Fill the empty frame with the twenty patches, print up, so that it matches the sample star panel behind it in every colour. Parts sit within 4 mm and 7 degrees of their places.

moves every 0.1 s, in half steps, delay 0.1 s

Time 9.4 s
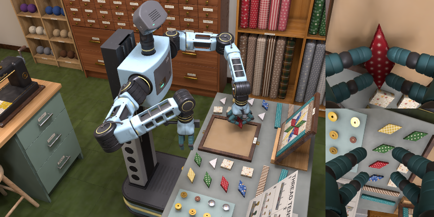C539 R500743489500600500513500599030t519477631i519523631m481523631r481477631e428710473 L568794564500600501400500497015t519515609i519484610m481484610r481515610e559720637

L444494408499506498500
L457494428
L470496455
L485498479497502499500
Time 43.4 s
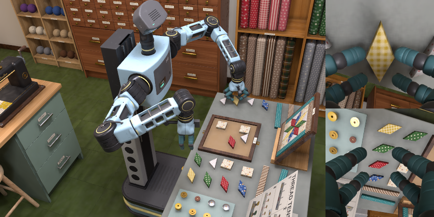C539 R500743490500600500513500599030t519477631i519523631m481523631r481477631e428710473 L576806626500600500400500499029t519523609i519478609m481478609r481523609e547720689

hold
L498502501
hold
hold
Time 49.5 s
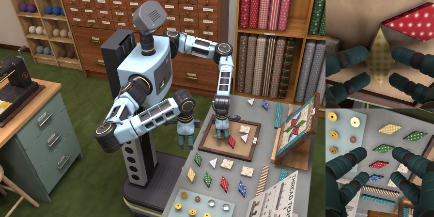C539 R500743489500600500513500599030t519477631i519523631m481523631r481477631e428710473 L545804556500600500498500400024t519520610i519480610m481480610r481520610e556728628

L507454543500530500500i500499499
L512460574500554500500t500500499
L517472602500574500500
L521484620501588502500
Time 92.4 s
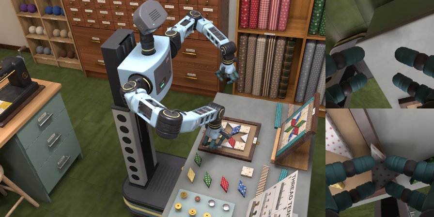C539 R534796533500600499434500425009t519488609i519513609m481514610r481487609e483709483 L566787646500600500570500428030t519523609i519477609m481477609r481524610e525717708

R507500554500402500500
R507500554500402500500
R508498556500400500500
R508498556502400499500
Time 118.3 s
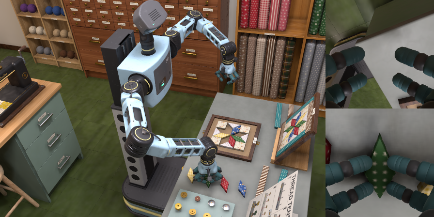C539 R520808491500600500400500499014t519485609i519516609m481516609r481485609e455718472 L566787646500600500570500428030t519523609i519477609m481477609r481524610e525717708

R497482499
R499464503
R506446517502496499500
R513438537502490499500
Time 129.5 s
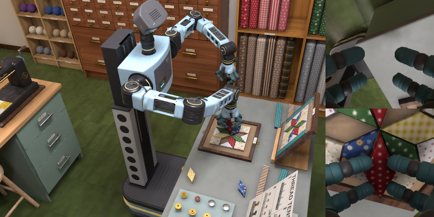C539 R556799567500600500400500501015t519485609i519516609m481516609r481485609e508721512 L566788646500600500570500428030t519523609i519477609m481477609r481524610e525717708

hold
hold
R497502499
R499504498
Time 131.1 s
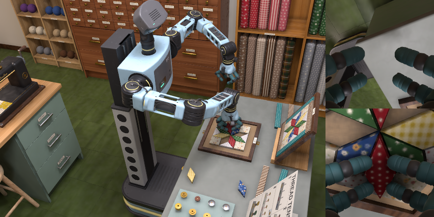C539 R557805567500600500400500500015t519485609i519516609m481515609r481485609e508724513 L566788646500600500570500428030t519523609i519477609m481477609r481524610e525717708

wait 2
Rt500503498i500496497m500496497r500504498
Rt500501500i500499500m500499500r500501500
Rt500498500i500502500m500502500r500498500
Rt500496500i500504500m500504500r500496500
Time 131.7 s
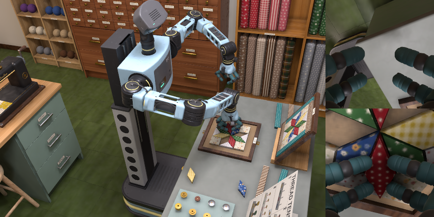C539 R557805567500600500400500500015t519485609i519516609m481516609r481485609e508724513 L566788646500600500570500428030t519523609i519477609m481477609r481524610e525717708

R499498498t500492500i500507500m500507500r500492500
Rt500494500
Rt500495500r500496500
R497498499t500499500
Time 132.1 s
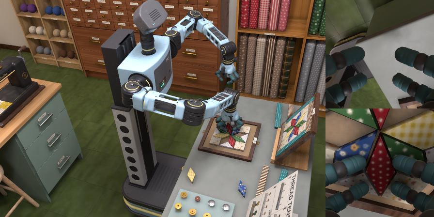C539 R557805567500600500400500500028t519478609i519522609m481522609r481478609e508724513 L566788646500600500570500428030t519523609i519477609m481477609r481524610e525717708

hold
R497496499
R497490499
R497478499
R493466492
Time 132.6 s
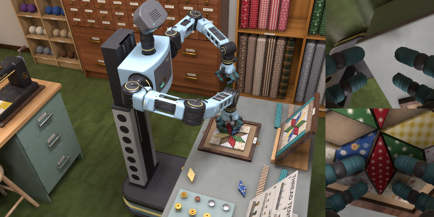C539 R557804567500600500400500500029t519477609i519523609m481523609r481478609e508724513 L566788646500600500570500428030t519523609i519477609m481477609r481524610e525717708

R480458475
R462458453e476464444
R442468427500498500500
R426480409
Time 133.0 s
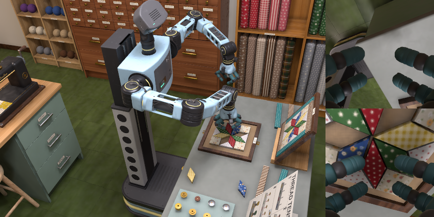C539 R553798562501600500400501500029t519477609i519523609m481523609r481478609e506720508 L566788646500600500570500428030t519523609i519477609m481477609r481524610e525717708

R416490396
R413496391
R413498391
R412500389
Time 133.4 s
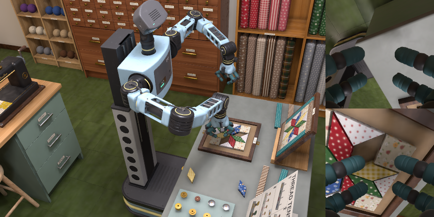C539 R540796546501600500400501499029t519477609i519523609m481523609r481478609e495716492 L566788646500600500570500428030t519523609i519477609m481477609r481524610e525717708

R411502390499498503500
R411502390e384488432
R411500390
R411500390
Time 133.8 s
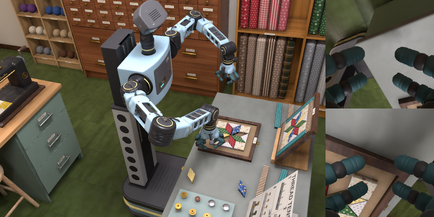C539 R526796528501600500400501498029t519477609i519523609m481523609r481478609e477714479 L566788646500600500570500428030t519523609i519477609m481477609r481524610e525717708

R412500392
R414502393
R415506395
R424510406498498501500
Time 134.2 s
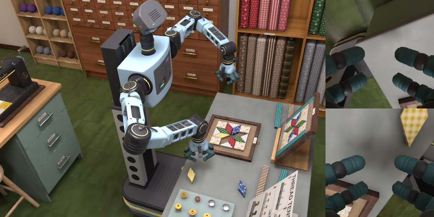C539 R511796510501600501400501498029t519477609i519523609m481523609r481478609e453714472 L566787646500600500570500428030t519523609i519477609m481477609r481524610e525717708

R439514427
R458514450
R477510474
L500500500
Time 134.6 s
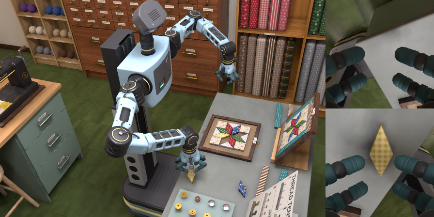C539 R502798499501600500400501497029t519477609i519523609m481523609r481478609e435716472 L566787645500600500570500428030t519523609i519477609m481477609r481524610e525717708

hold
R497500499
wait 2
R498510501
R501522502501502502500
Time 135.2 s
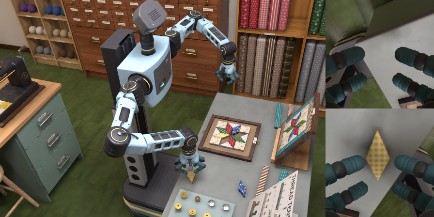C539 R501798498501600500400501497029t519477609i519523609m481523609r481478609e434717472 L566787645500600500570500428030t519523609i519477609m481477609r481524610e525717708

R502536503
R501546502500502500500
R501544502
R500536500
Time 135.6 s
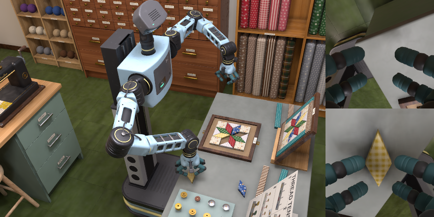C539 R502804498500600500400500498029t519477609i519523609m481523609r481478609e437717472 L566787645500600500570500428030t519523609i519477609m481477609r481524610e525717708

R498522501
hold
hold
hold
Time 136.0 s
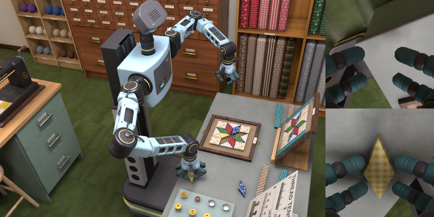C539 R502808498500600500400500498029t519477609i519523609m481523609r481478609e439718471 L566787645500600500570500428030t519523609i519477609m481477609r481524610e525717708

Rt500504500i500496500m500496500r500504500
Rt500505500i500495500m500495500r500505500
Rt500505500i500495500m500495500r500505500
Rt500505500i500495500m500495500r500505500
Rt500505500i500495500m500495500r500505500
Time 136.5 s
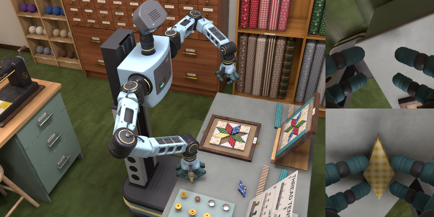C539 R502808498500600500400500498021t519482609i519519609m481519609r481482609e439718471 L566787645500600500570500428030t519523609i519477609m481477609r481524610e525717708

Rt500505500i500495500m500495500r500505500
Rt500501500i500495500m500499500r500501500
Rt500501498i500498498m500498498r500502498
Rt500503497i500496496m500495496r500505496
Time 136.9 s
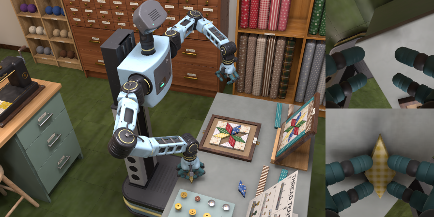C539 R502808498500600500400500498014t519485610i519516610m481516610r481485610e439718471 L566787645500600500570500428030t519523609i519477609m481477609r481524610e525717708

hold
Ri500495497
R498486501t500504498m500494497r500506497
R498470501i500494496m500493496r500506496
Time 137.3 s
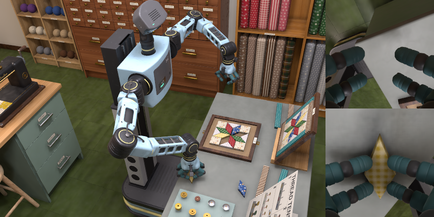C539 R502808498500600500400500498014t519485609i519516609m481516609r481485609e439718471 L566788645500600500570500428030t519523609i519477609m481477609r481524610e525717708

R508452509500494500500r500507496
R522440522500484500500
R546444542500468500500t500505497i500493495
R569456561500452500500
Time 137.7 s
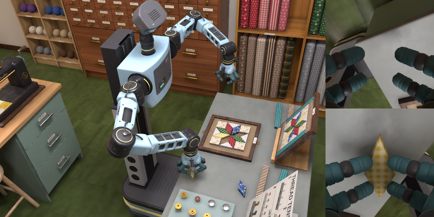C539 R504801500500600500400500493014t519485609i519516609m481516609r481485609e438717472 L566787645500600500570500428030t519523609i519477609m481477609r481524610e525717708

R587472578500440500500
R598484588500434500500
R601494593500430500500e646490533
R602498595500430500500e643494544
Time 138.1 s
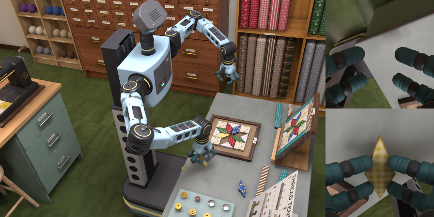C539 R519796512499600500408499460014t519485609i519516609m481516609r481485609e456715472 L566788645500600500570500428030t519523609i519477609m481477609r481524610e525717708

R605498596502428499500e634498555
R605498596502428499500e625504564
R602500595502428496500e614506573
R602498595502428496500
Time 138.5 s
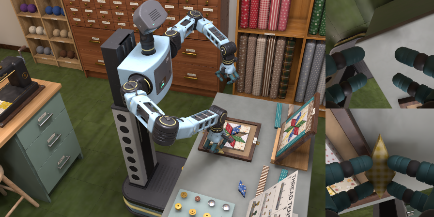C539 R536796528498600500432499427014t519485609i519516609m481516609r481485609e479715480 L566788645500600500570500428030t519523609i519477609m481477609r481524610e525717708

R604498594502430496500
R604498594501430497500
R601504591501430497500
R597508587501432497500
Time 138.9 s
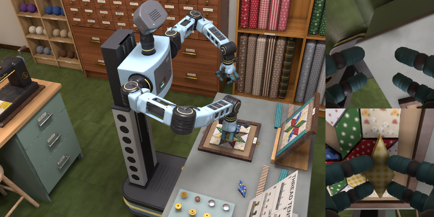C539 R554796543499600500467499406014t519485609i519516609m481516609r481485609e497717495 L566788646500600500570500428030t519523609i519477609m481477609r481524610e525717708

R577516570501446497500
R553520550501462497500
R530520526501478497500
hold
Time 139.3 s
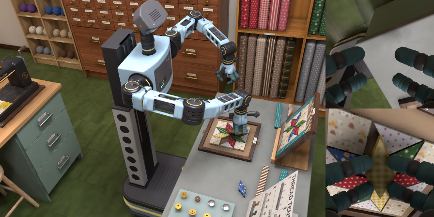C539 R567799555498600500496500400014t519485609i519516609m481516609r481485609e507721511 L566788646500600500570500428030t519523609i519477609m481477609r481524610e525717708

hold
R499500498
R497500499501500497500
hold
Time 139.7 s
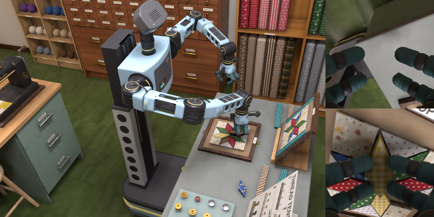C539 R568800555499600500499500400014t519485609i519516609m481516609r481485609e508722513 L566788646500600500570500428030t519523609i519477609m481477609r481524610e525717708

hold
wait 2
R499502498
R499506498500498500500
R499510498
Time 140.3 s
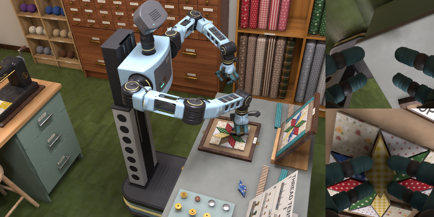C539 R568800555500600500499500400014t519485609i519516609m481516609r481485609e508722513 L566788646500600500570500428030t519523609i519477609m481477609r481524610e525717708

R497512499
R497512499500498500500
R497512499
R497512499
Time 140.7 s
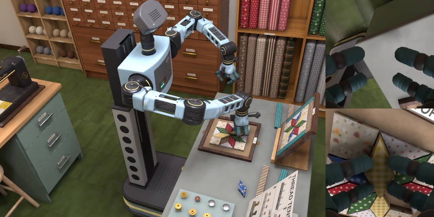C539 R568802555500600500500500400014t519485609i519516609m481516609r481485609e508723513 L566788646500600500570500428030t519523609i519477609m481477609r481524610e525717708

R497512499
R496510498
R496508498
hold
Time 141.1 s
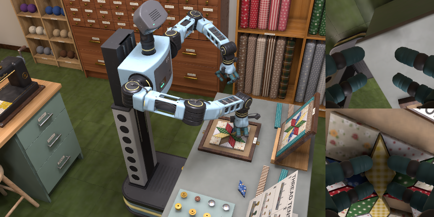C539 R568804555500600500501500400014t519485609i519516609m481516609r481485609e508725514 L566788646500600500570500428030t519523609i519477609m481477609r481524610e525717708

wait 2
Rt500504498i500494496r500506496
Rt500501499i500497498m500497498r500503498
R499496498t500499500i500501500m500501500r500499500
R499492498t500497500i500503500m500503500r500497500
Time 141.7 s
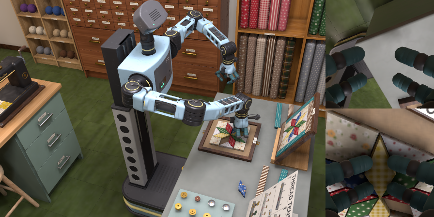C539 R568805555500600500501500400014t519485609i519516609m481516609r481485609e508725514 L566788646500600500570500428030t519523609i519477609m481477609r481524610e525717708

R497480499t500495500i500505500m500505500r500495500
R497466495499502498500t500493500i500506500m500506500r500493500
R494458475500514500500i500505500
R490458448500530500500
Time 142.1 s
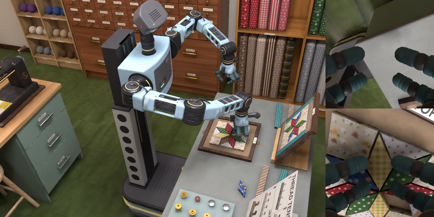C539 R568801555500600500500500400025t519479609i519520609m481521609r481480609e508723513 L566788646500600500570500428030t519523609i519477609m481477609r481524610e525717708

R486468411500548500500
R481478383500562500500
R478488366500572500500
R476494360500576500500
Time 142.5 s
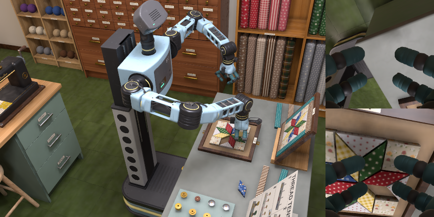C539 R566796540501600500472500404029t519477609i519523609m481523609r481477609e504720504 L566788646500600500570500428030t519523609i519477609m481477609r481524610e525717708

R478498359501578502500
R478500359501578502500
R477500357500578500500e450494448
R477500357498578501500e456490459
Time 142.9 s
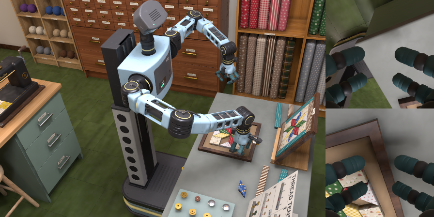C539 R562796517500600501433501426029t519477609i519523609m481523609r481477609e494719492 L566788646500600500570500428030t519523609i519477609m481477609r481524610e525717708

R477498357498578501500e457494463
R478498359498578501500e464502471
R477502362500576500500e468508475
R478504371500570500500e475508482
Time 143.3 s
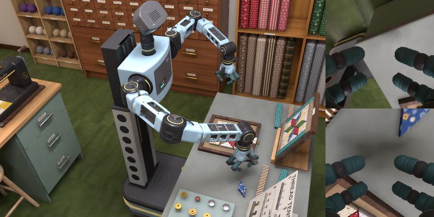C539 R559796493500600500407500463029t519477609i519523609m481523609r481477609e487718485 L566788646500600500570500428030t519523609i519477609m481477609r481524610e525717708

R481510395500556500500
R487512424497540499500
R491512459497524499500
hold
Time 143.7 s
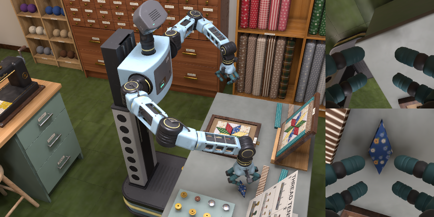C539 R556798476500600501400500493029t519477609i519523609m481523609r481477609e483719482 L566787645500600500570500428030t519523609i519477609m481477609r481524610e525717708

hold
hold
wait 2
R499510503
R501524502
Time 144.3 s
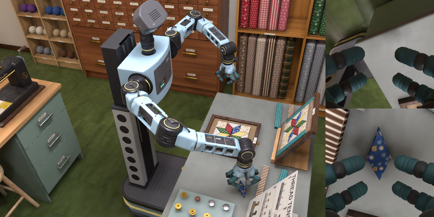C539 R556798475500600500400500496029t519477609i519523609m481523609r481477609e483720482 L566788645500600500570500428030t519523609i519477609m481477609r481524610e525717708

R499540503
R498546501
R498542501500500500500
R498532501
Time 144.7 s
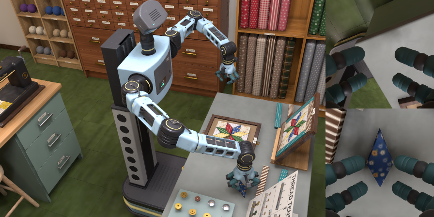C539 R556804475500600500400500496029t519477609i519523609m481523609r481477609e484722484 L566788645500600500570500428030t519523609i519477609m481477609r481524610e525717708

R498518501
hold
R497502499
hold
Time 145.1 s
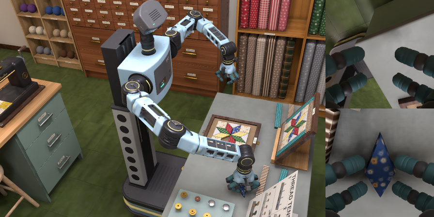C539 R556808475500600500400500496029t519477609i519523609m481523609r481477609e485725485 L566788645500600500570500428030t519523609i519477609m481477609r481524610e525717708

hold
Rt500505500i500495500m500495500r500505500
R498500501
Rt500505500i500495500m500495500r500505500
Rt500505500i500495500m500495500r500505500
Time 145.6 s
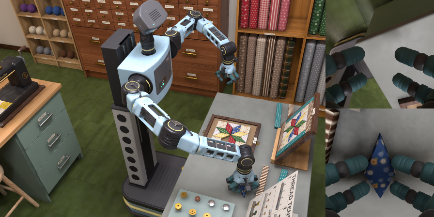C539 R556808475500600500400500496021t519481609i519519609m481519609r481481609e485725485 L566788645500600500570500428030t519523609i519477609m481477609r481524610e525717708

R497500499t500505500i500495500m500495500r500505500
Rt500505500i500495500m500495500r500505500
Rt500501500i500499500m500499500r500505500
Rt500501499i500498499m500498499r500502499
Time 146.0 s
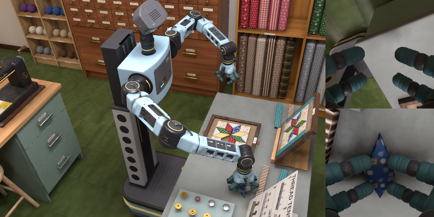C539 R556808475500600500400500496015t519485610i519516610m481516610r481485610e485725485 L566787646500600500570500428030t519523609i519477609m481477609r481524610e525717708

Rt500503497i500495496m500495496r500504496
Rt500505497i500493495m500492495r500506495
Rt500505497i500492495r500507495
R497498499i500493496m500493496r500506496
R498484501i500493495m500493495r500507495
R497468502
R497448514500504500500
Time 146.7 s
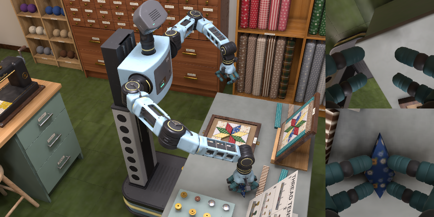C539 R556808475500600500400500496015t519485609i519516610m481516610r481485609e485725485 L566788645500600500570500428030t519523609i519477609m481477609r481524610e525717708

R494440532500510500500
R492444563500522500500
R486456593501532502500
R484474617501538502500
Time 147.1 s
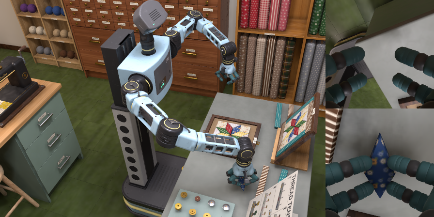C539 R556799480501600499400501502015t519485609i519516609m481516609r481485609e482720482 L566787645500600500570500428030t519523609i519477609m481477609r481524610e525717708

R481486628501542502500
R480494633503544501500e518484510
R479498636503546501500
R480500638503546501500
